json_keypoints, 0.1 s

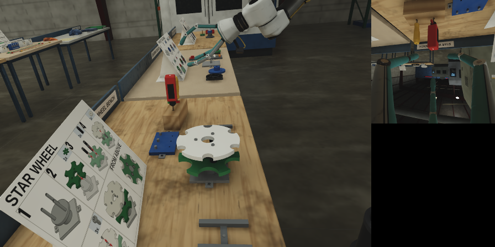R 589 -416 307, 86 -14 -49, 37 82 43, 90, tips 0 -52 199, 44 26 199, -45 26 199. Base. Camera 428 548 515, 18 -87 -45, -98 -16 -9
{"arm": {"points": [485.4, -399.6, 366.2, 568.1, -461.0, 283.8, 609.3, -370.8, 331.2], "thumb": [0.0, -51.5, 199.3], "index": [44.3, 25.8, 199.1], "middle": [-44.6, 25.5, 199.2]}, "base": [0.0, 0.0, 0.000]}

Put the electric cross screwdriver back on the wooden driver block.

{"arm": {"points": [485.3, -399.8, 366.3, 568.0, -461.7, 283.9, 609.5, -371.1, 331.5], "index": [44.3, 25.7, 199.2], "middle": [-44.9, 25.6, 199.2]}, "base": [0.1, 0.0, 0.000]}
